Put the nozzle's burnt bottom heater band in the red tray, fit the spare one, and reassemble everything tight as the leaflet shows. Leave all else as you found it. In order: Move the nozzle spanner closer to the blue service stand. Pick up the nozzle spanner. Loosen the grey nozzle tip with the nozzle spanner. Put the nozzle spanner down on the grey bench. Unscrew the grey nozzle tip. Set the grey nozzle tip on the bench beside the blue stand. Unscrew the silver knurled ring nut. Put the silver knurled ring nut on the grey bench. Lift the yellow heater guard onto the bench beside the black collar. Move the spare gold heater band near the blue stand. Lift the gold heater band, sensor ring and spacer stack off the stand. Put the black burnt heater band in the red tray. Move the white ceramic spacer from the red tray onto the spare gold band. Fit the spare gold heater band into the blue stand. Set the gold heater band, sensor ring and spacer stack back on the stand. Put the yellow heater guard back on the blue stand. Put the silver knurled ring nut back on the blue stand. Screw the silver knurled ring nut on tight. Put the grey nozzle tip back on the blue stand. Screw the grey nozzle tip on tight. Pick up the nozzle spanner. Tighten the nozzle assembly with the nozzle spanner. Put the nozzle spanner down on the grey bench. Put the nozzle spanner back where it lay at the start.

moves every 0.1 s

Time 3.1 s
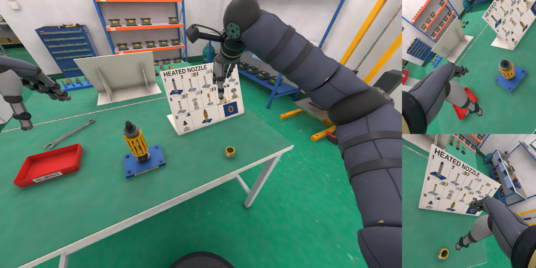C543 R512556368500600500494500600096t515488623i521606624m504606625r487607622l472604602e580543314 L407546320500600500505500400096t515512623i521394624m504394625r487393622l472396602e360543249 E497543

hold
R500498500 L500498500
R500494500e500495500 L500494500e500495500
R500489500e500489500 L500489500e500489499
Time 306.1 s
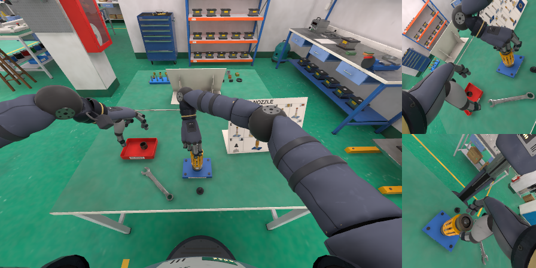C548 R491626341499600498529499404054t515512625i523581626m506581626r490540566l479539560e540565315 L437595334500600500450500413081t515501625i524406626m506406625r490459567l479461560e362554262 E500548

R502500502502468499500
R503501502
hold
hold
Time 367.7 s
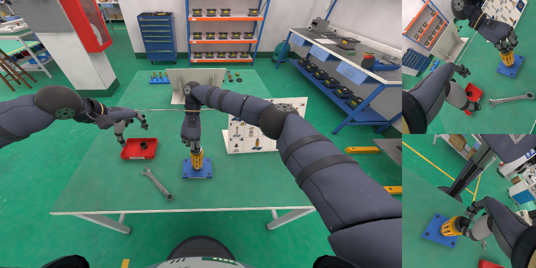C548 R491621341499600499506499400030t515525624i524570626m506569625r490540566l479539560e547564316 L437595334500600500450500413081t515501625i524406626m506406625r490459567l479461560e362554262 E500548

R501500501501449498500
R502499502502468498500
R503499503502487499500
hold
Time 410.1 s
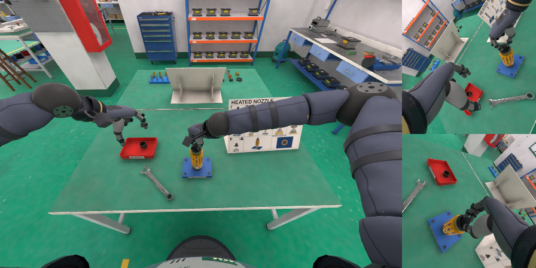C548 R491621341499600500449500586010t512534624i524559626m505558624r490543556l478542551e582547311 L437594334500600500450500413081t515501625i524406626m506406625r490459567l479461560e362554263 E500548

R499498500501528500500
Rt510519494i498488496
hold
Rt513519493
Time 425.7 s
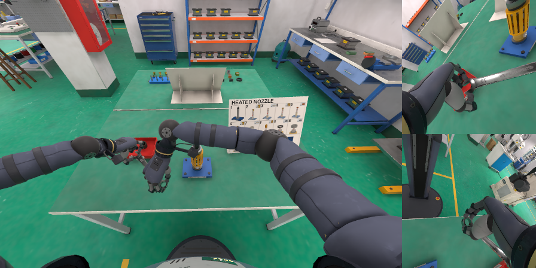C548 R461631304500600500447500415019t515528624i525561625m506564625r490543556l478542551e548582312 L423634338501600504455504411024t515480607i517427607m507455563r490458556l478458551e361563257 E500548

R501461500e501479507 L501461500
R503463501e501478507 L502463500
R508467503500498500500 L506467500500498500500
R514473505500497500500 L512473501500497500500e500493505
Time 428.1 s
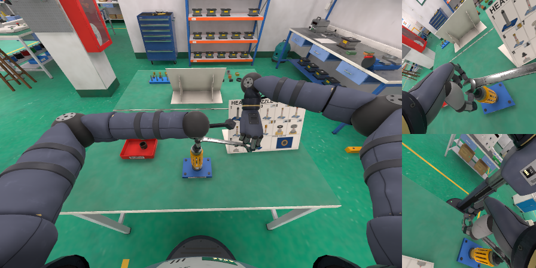C548 R546610334500600498504498400019t515528624i524561625m506564625r490543556l478542551e594551306 L495613342499600502513502401024t516480607i517427607m507455563r490458556l478458551e418569313 E500548

R534505514500493500500e504490497 L532505501500493500500
R527511511500495499500e503501498 L526511500500494500500
R516520506500497499500e501508500 L515520501500496500500
R505527502500498499500e498510501 L505526500
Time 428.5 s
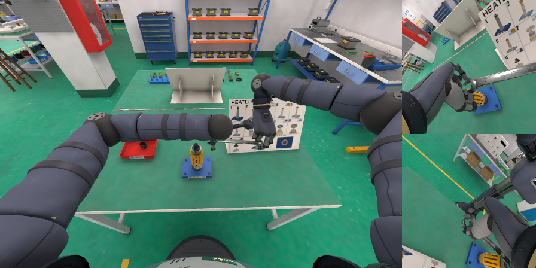C548 R557614339500600497512497401019t515528624i524560625m506564625r490543556l478542551e595549305 L506618343498600501521502402024t516480607i517427608m507455563r490457556l478458551e431571315 E500548

R496523501 L496522500
R491513501 L490514500
R488505500 L488507500
R488503500 L488503500
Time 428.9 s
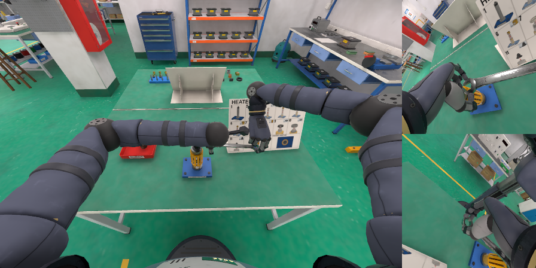C548 R555620339501600497513497401019t515528624i524560625m506564625r490543556l478542551e593551306 L504624343498600502521502402024t516480607i517427608m507455563r490457556l478458551e429575314 E500548

R493501500 L492500500
hold
hold
hold
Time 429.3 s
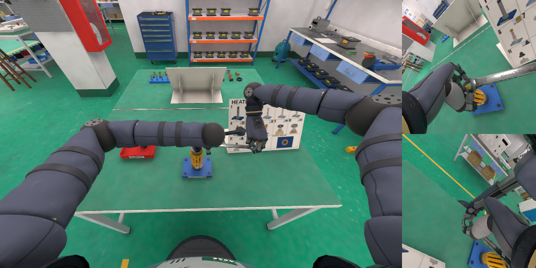C548 R553621340501600497513497401019t515528624i524560625m506564625r490543556l478542551e592552307 L502624343498600502521502402024t516480607i517427608m507455563r490457556l478458551e427575314 E500548

hold
hold
hold
R495499501500499500500e496496502 L495500499500499499500e495497498
R491498501e493497504 L491500499500498499500
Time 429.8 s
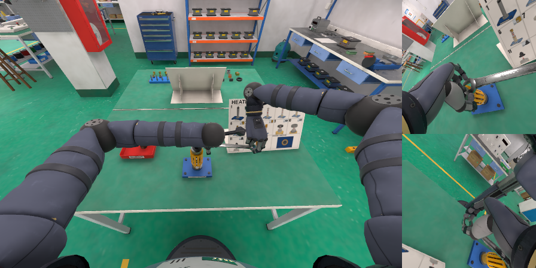C548 R552622340500600497513497401019t515528624i524560625m506564625r490543556l478542551e591552308 L501625343499600502521502402024t516480607i517427608m507455563r490457556l478458551e426575313 E500548

R490499501501499499500e493497503 L489500499
R491500500 L490501499
R493499500500500500500 L493500500
R496499500 L495499501
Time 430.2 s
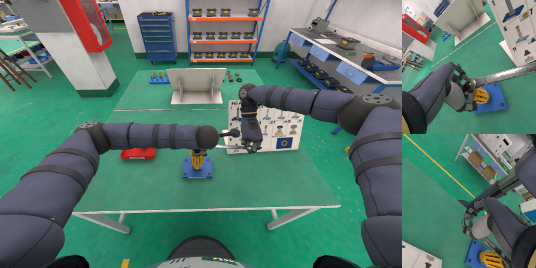C548 R549622340501600498514498401019t515528624i524560625m506564625r490543556l478542551e589553309 L498626343499600502523502403024t516480607i517427608m507455563r490457556l478458551e423576312 E500548

R498500500
R499500499 L499499499
R499500498 L499499498
R500500497 L499499497
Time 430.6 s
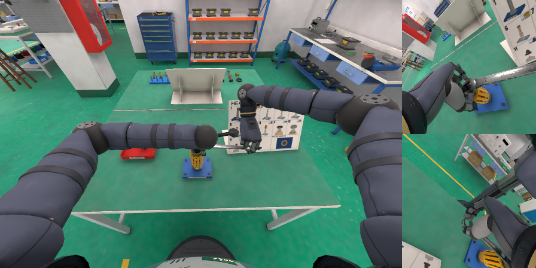C548 R548622340501600497514497401019t515528624i524560625m506564625r490543556l478542551e588553309 L497626342499600502522502403024t516480607i517427608m507455563r490457556l478458551e422576312 E500548

R500499494500502500500 L500500497500501499500
R499499491500504500500 L500500498500503500500
R498499485500507500500 L499499497500507500500
R497499479500510500500 L499499497500510500500
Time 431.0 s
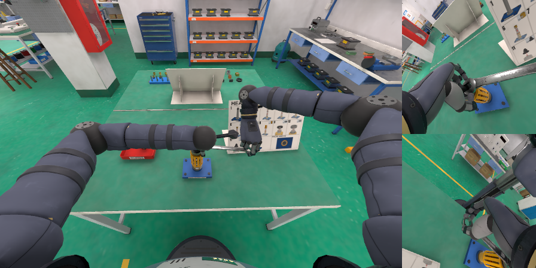C548 R547622336501600497508497400019t515528624i524560625m506564625r490543556l478542551e591553307 L497626342499600502517502402024t516479607i517427608m507455563r490457556l478458551e420576312 E500548

R496499476500512500500 L499499497500512500500
R495499476500513500500e518497489 L499499497500512500500e493497498
R494500479500512500500e514496491 L498499497500511500500
R495500483500509500500 L498499497500509499500
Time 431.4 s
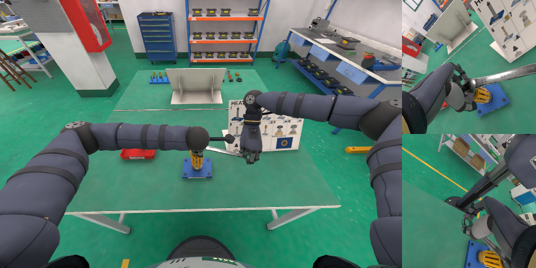C548 R545622327501600497491498400019t515528624i524560625m506564625r490543556l478542551e598552303 L496626341499600502500502400024t516479607i517426608m507455563r490457556l478458551e415574311 E500548

R496499491500505500500 L498500498500506499500
L499500499
hold
hold
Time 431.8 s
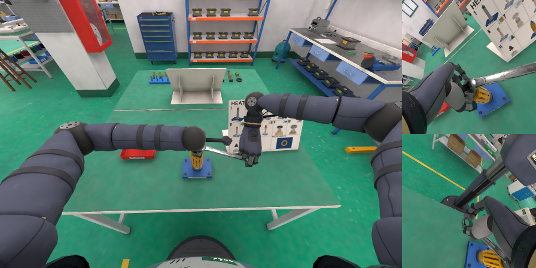C548 R544622325501600497486497401019t515528624i524560625m506564625r490543556l478542551e599552302 L496626341500600502495502400024t516479607i517426608m507455563r490457556l478458551e413574310 E500548

R497500500 L497499500
R494500500 L494499500
R493499500 L493499500
R493499500 L493500500
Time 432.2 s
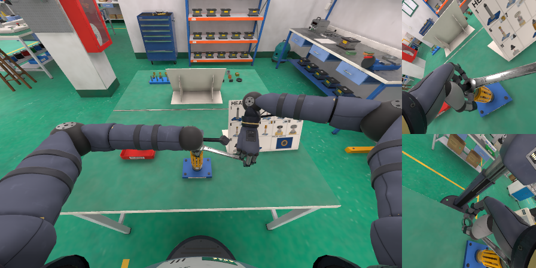C548 R542622325501600497486497401019t515528624i524560625m506564625r490543556l478542551e598552303 L494626341500600502495502400024t516479607i517427608m507455563r490457556l478458551e412574310 E500548

R494500500500501501500 L493500500
R494500499 L494499500
R493500492500505500500 L496499500500504500500e493495498
R492499485501509500500 L498499500500509500500t500486494i502514495e491492498
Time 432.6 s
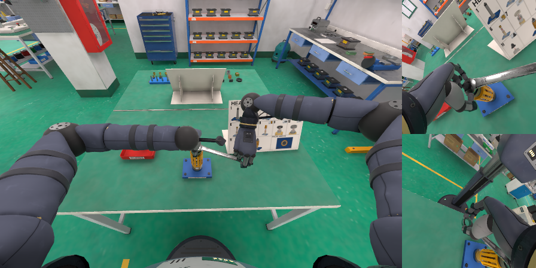C548 R539623323500600497482497402019t515528624i524560625m506564625r490543556l478542551e598553303 L492626341500600502491502400024t516480607i517427608m507455563r490457556l478458551e408573308 E500548

R491499481501512500500 L499499500500511500500
R490499480500512500500 L499499500500512500500
R489499481499512500500 L499499500499512500500
R488499482499512501500 L499499500499512500500
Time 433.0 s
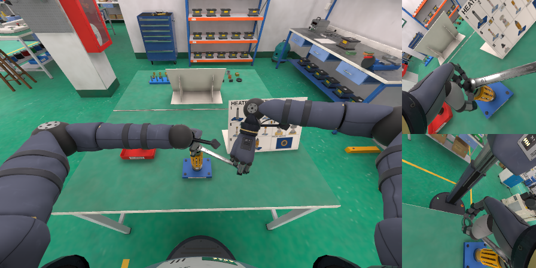C548 R535623315500600498465498406019t515528624i524560625m506564625r490543556l478542551e602553300 L492626341500600502473502404024t516479607i516427608m507455563r490457556l478458551e404571307 E500548

R488499482500512501500e508498493 L499499500500511500500
R486499482500512500500 L499499500500511500500
R485499482500512500500 L499499500500512500500
R486499484500511501500 L499499500500511499500
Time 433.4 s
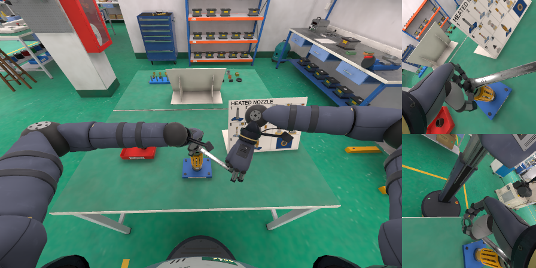C548 R530623308500600498449498414019t515528624i524560625m506563625r490543556l478542551e606553298 L491626341500600502457502410024t516479607i516427608m507455563r490457556l478458551e401570306 E500548

R490499490500507501500 L499499500500507499500
hold
R497499499499501500500
hold
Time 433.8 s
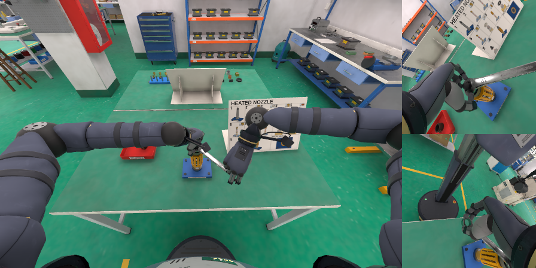C548 R529622306499600498445498416019t515528624i524560625m506563625r490543556l478542551e606553297 L491626341501600502453502412024t516479607i516426608m507455563r490457556l478458551e399570305 E500548

hold
R496499497500502501500 L499499500500502500500
R494499495500504501500 L500499500500503500500
R495499496 L500499500499502500500
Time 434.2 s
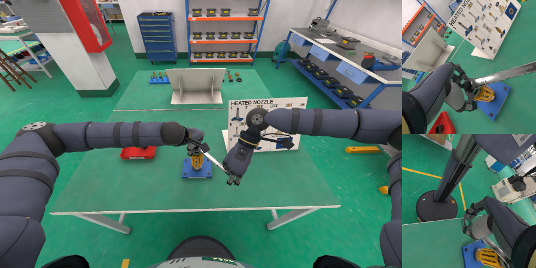C548 R528622305499600498443497418019t515528624i524560625m506563625r490543556l478542551e607553296 L492626341501600502451502413024t516479607i516426608m507455563r490457556l478458551e399569305 E500548

hold
hold
R495500497500502500500 L499499500500502500500
R493500495500504500500 L499500500500504500500
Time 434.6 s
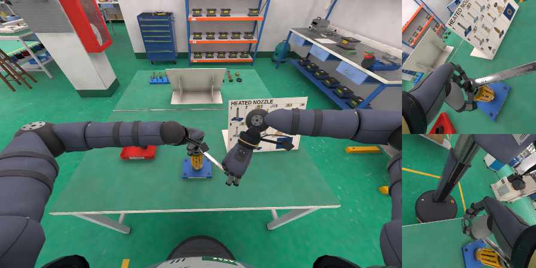C548 R527623304499600498441498419019t515527624i524559625m506562625r490543556l478542551e607553296 L491626341501600502449502414024t516479607i516427608m507455563r490457556l478458551e399569305 E500548

R494499496
Ri497491497m500489495
hold
hold
R500499502500496501500 L500499500500497500500
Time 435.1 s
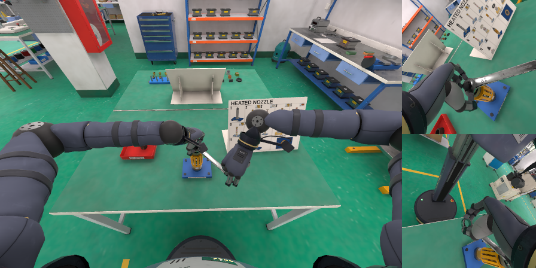C548 R527623304499600498440498420020t514526625i523559625m506562625r490543556l478542551e607553296 L491626341501600502448502415024t516479607i516427608m507455563r490457556l478458551e398569304 E500548

R504499506500493501500 L500499500500494500500
R506499504500495500500t505529490 L503499499500495500500
R507499500e503497497 L505500497
R509500497e505496496 L508500495e507498504
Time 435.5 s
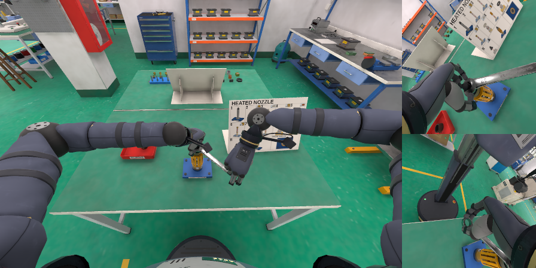C548 R530622305499600498445498417019t514528624i523560626m506563625r490543556l478542551e608553296 L493626340501600502453502412023t515479607i516426608m507455563r490457556l478458551e401570305 E500548

R510500496 L510500495
R510500496 L510499495
R508500496 L508500495
R504500498
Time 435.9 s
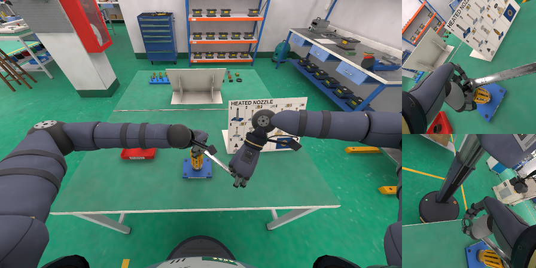C548 R533623303499600498445498417019t515528624i523561626m506564625r490543556l478542551e610553294 L496627339501600502453502412023t515479607i516426608m507455563r490457556l478458551e403570307 E500548

L501500499
hold
hold
R508499495500500500500 L509499495
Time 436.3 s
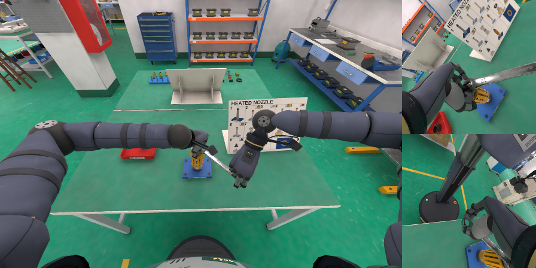C548 R534623303499600498445498416019t515528624i523561626m506564625r490543556l478542551e611553293 L497627338501600502453502412023t515479607i516426608m507455563r490457556l478458551e404570307 E500548

R516497491 L516497491
R517490491 L517490491
R511481494 L511481493
R501474497 L501474496
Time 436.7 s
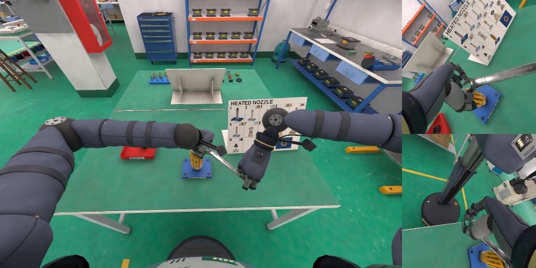C548 R539617300499600498445498416019t515528624i523561626m506564625r490543556l478542551e615551287 L502621335501600502453502412023t515479607i516426608m507455563r490457556l478458551e408570310 E500548

R490473499e496487503 L490473499e493481500
R477480501e488488513 L478481501
R468490502e480493521 L468490501
R463497502e473498526 L462496501499499500500
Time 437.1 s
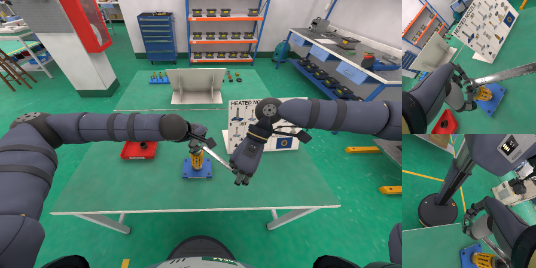C548 R529610301499600498445498416019t515528624i523561626m506564625r490543556l478542551e611547292 L492614336501600502453502412023t515479607i516426608m507455563r490457556l478458551e401563307 E500548

R461499502500499500500m500486494e471497526 L460499501
R460500502 L460500501
R460500502 L460500501
R461499502 L460499501500499500500
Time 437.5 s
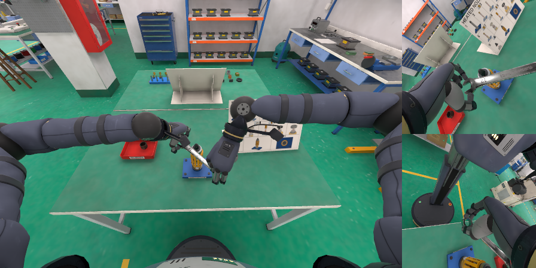C548 R512610301499600498446498416019t515528624i523561626m507564625r490543556l478542551e598547303 L475614336501600501454502411023t515479607i516426608m507455563r490457556l478458551e386562297 E500548

R461500501e465500520 L460500500
R461499501e464498518 L460500501
R461499502500499500500e465499516 L460500501
R461500502e464500514 L460499501500499501500
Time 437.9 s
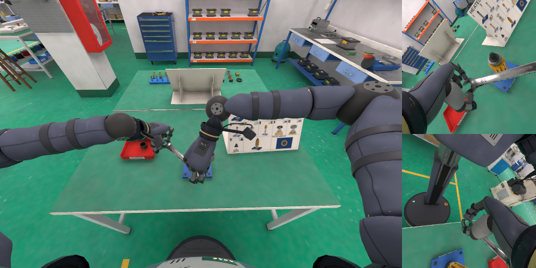C548 R496610302500600497447498415019t515528624i523561626m507564625r490543556l478542551e583547311 L458614337501600501455502411023t515479607i516426608m507455563r490457556l478458551e374561283 E500548

R461500502e464500512 L460499501
R461500501e464501510 L460500501
R461499501501500501500e464501508 L460500501500499500500
R461500501e464502506 L460500500
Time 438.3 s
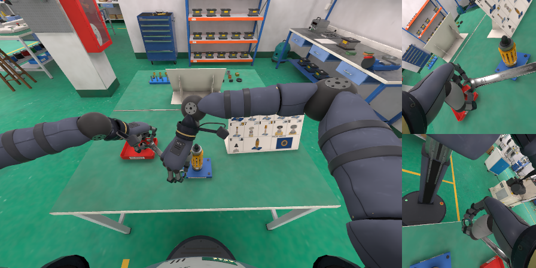C548 R481610303499600498447498415019t515528624i523561626m507564625r490543556l478542551e567547316 L443614337500600502455502410023t515479607i516426608m507455563r490457556l478458551e365558269 E500548

R462500502e462505505 L461500501
R465504502500499500500e464506503 L465504501
R470509502e470506501 L470509501
R478517501e478510500 L477517500
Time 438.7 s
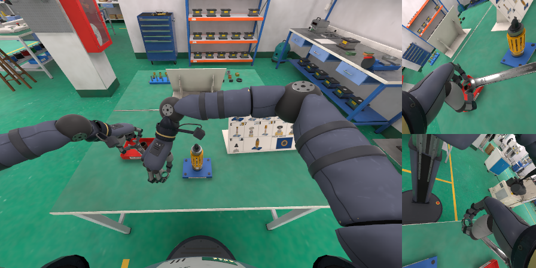C548 R465613304500600497448497414019t515528624i523561626m507564625r490543556l478542551e552550317 L427617338501600502456502410023t515479607i516426608m507455563r490457556l478458551e361557258 E500548

R485523501e484514500 L484523500500499500500
R492531500e489519499 L492531500e498502497
R497536500e494521499 L497535500e502508505
R500538500e497525498 L500538500e503510509
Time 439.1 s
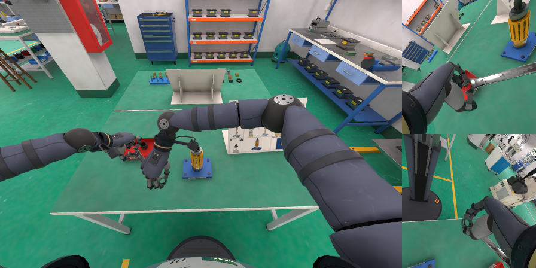C548 R461627304500600497448498414019t515528624i523561626m507564625r490543556l478542551e546557317 L423631338501600501457502410023t515479607i516426608m507455563r490457556l478458551e361559257 E500548

R501539500e499534497 L500539500e504512509
R500539500e500540494 L500538500
R500539499e500544491 L500539499
R500538500e500542489 L500539499
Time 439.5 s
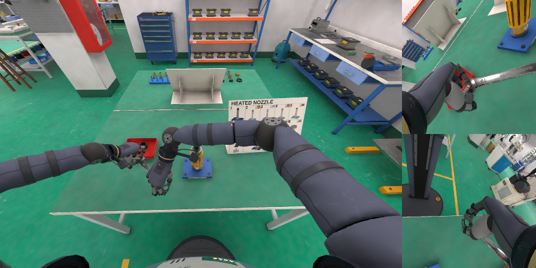C548 R461644304499600497448497414019t515528624i523561626m507564625r490543556l478542551e545574314 L423648338501600501456502410023t515479607i516426608m507455563r490457556l478458551e363564261 E500548

R501539500e499541487 L501539500
R500537500e498538485 L501537500
R500533500e497535484 L500532500
R500525500e497527486 L500525499
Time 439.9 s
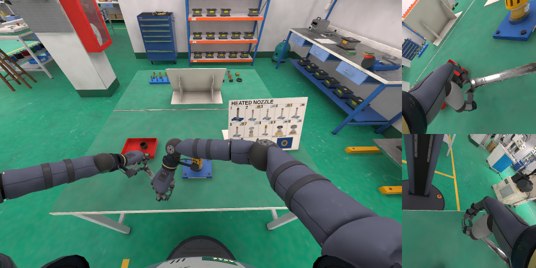C548 R461659304499600497448497414019t515528624i523561626m507564625r490543556l478542551e544590308 L423663338501600501457502410023t515479607i516426608m507455563r490457556l478458551e365571265 E500548

R501519499 L500518499
R500513500 L500513500
R500511500 L500511500
R500510500 L500510500
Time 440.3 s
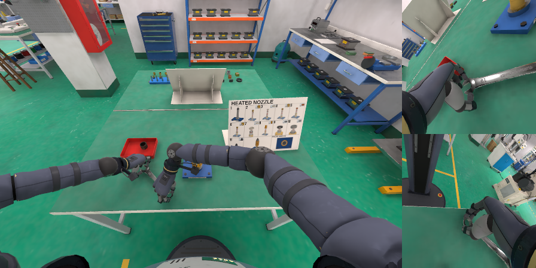C548 R461665304499600497448497414019t515528624i523561626m507564625r490543556l478542551e543596305 L423669338501600502456502410023t515479607i516426608m507455563r490457556l478458551e367575267 E500548

R500509499e498509494 L500509499
R500508500e499510493 L501509500
R500507500t503521493i499492497m499490495e499508494 L501509500t501490497i502511497
Rt501507498i500497499m500496498 L500505500t500497499i501504499
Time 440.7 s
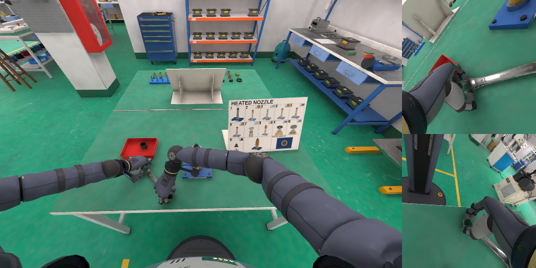C548 R461668304499600497448497414020t515528624i524561626m507564625r490543556l478542551e542599303 L423673338501600502457502410024t515479607i516426608m507455563r490457556l478458551e368578268 E500548

Rt500499500i500501500m500501500 Lt500501500i500499500
Rt500498500i499502500m500502500 Lt500502500i499498500
Rt500497500i499503500m500503500 L500500499t499503500i499497500
Rt500496500i499504500m500504500 Lt498504500i499496501
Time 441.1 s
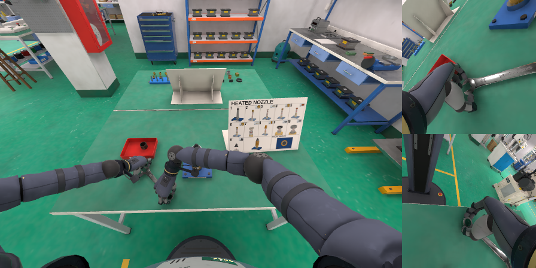C548 R461668304499600498448498414026t515525624i523564626m507567625r490543556l478542551e542600303 L423673338501600502457502410028t515482607i516423608m507455563r490457556l478458551e368578268 E500548

Rt500490500i500515499m500511500r500498504l501498502 Lt499508506i499491508m500501505r500500503l500502503
Rt500488500i500517500m500513500r500499503l500499503 Lt500507506i499494506m500501506r500501504l500501503
Rt500492500i500512500r500498507l501498506 Li499495505m500500506r500502507l501502506
Ri500504500r500500504l500499503 Lt501503503i500495503m500500506l500501503
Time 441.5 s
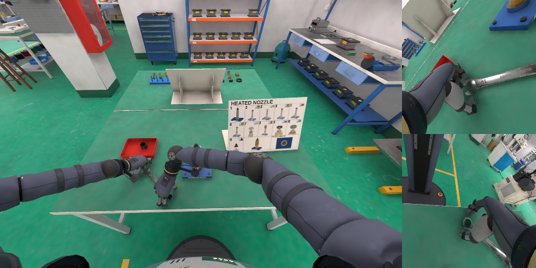C548 R461668304499600498448498414052t515514624i523580626m507580625r490541561l478540556e541599303 L423672338501600502457502410035t514487612i515419614m507456569r490459562l478460555e368578268 E500548

Rr500500504l501498503 Lt501504503i500496502m500500505r500499503l501502503
Rr500500502l501499503 Li500496502r500500502l501501503
Rr500500502 Lt501504502m500500502r500500502
Rr500500502 Lt501505502r500501502
Rr500499501 Lt502505502l500500501
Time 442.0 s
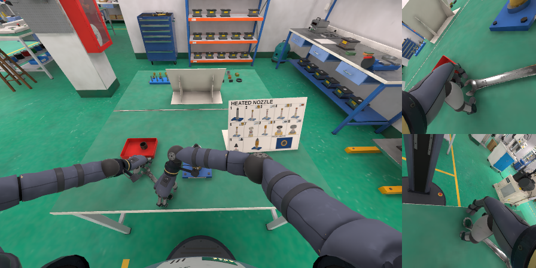C548 R461668304499600498448498415052t515513624i523580625m507581625r490541565l479539559e541600303 L423671338500600502457502410036t514487614i515416616m507456574r490459566l479461559e368577268 E500548

Rr500499501l500500501 Lt503506502
Li500498500
Lt503507501
Li499498499
Lt503507501i499499499
hold
Li500502500
Lt504506501
Li501502500
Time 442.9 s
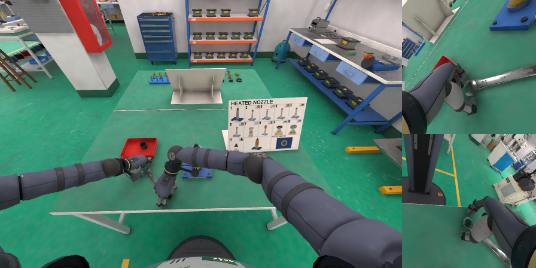C548 R461668304499600498448498415052t515513624i523580625m507581625r490540566l479539560e541599303 L423671338500600502456501410039t515490613i515416615m507456574r490459566l479461559e368577268 E500548

hold
hold
Li500501500e500511492
Lt502504501e500516487
Le500518484
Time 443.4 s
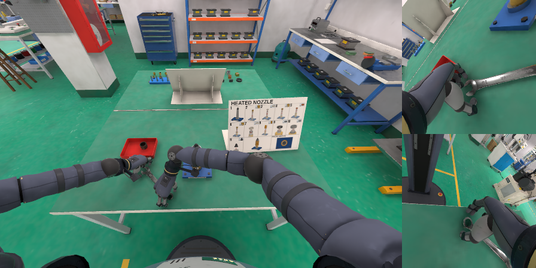C548 R461668304499600498448498415052t515513624i523580625m507581625r490540566l479539560e541599303 L423671338500600501456501410039t515490613i515417615m507456574r490459566l479461559e368580266 E500548

Lt502503501e501517486
Lt502502501e502517486
Le503518486
Le503518486
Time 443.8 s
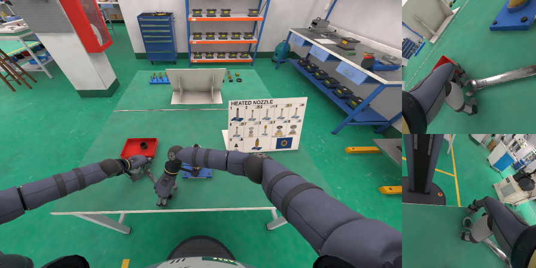C548 R461668304499600498448498415052t515513624i523580625m507581625r490540566l479539560e542600303 L423672338500600502456502410039t515490613i515417615m507456574r490459566l479461559e368586260 E500548

R499501500 Lt501501501e504519486
Le506520486
Le507520485
Lt501501500e508521485
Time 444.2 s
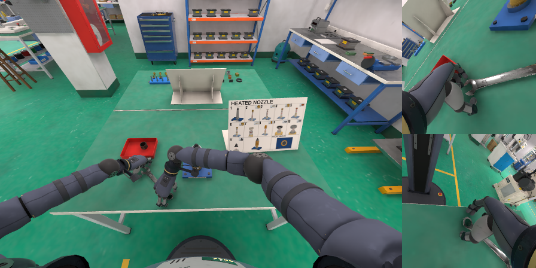C548 R461669304499600498448498415052t515513624i523580625m507581625r490540566l479539560e541600303 L423672338500600502457502410038t515490613i515417615m507456574r490459566l479461559e370593255 E500548

Le510523485
R500500501 Le512524484
L500505499t501500501e514525484
Le514523486
